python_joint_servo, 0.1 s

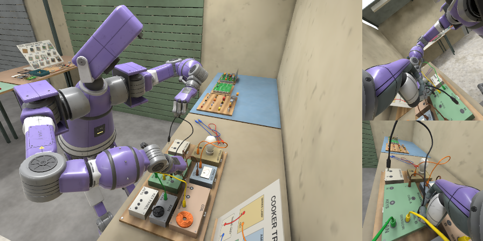R joints 113 21 -100 99 101 -41 1, 408 115 78, -30 9 -95, 26 97 0, 0, tips 17 36 107, 19 52 109, 7 45 64, -10 42 56. L joints 115 103 -74 131 141 -60 -53, 323 234 258, 9 -31 -95, -27 91 -32, 0, tips 17 -40 107, 19 -52 108, 7 -45 64, -10 -43 57. Torso joints 401. Base. Camera 868 -306 694, -60 62 -50, 71 70 1
right.servo_j([1.969, 0.368, -1.741, 1.727, 1.762, -0.719, 0.012])
right.gripper.move(0.000)
right.move_thumb(0.017, 0.036, 0.107)
right.move_index(0.019, 0.052, 0.109)
right.move_middle(0.007, 0.045, 0.064)
right.move_ring(-0.010, 0.042, 0.056)
left.servo_j([2.002, 1.805, -1.290, 2.287, 2.457, -1.054, -0.931])
left.gripper.move(0.000)
left.move_thumb(0.017, -0.040, 0.107)
left.move_index(0.019, -0.052, 0.108)
left.move_middle(0.007, -0.045, 0.064)
left.move_ring(-0.010, -0.043, 0.057)
torso.move(0.401)
base.move(0.000, 0.000, 0.000)

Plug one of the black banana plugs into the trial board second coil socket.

right.servo_j([1.968, 0.370, -1.740, 1.726, 1.761, -0.717, 0.009])
right.move_thumb(0.018, 0.041, 0.104)
right.move_index(0.021, 0.046, 0.104)
right.move_ring(-0.010, 0.041, 0.057)
left.move_thumb(0.018, -0.046, 0.104)
left.move_index(0.020, -0.046, 0.105)
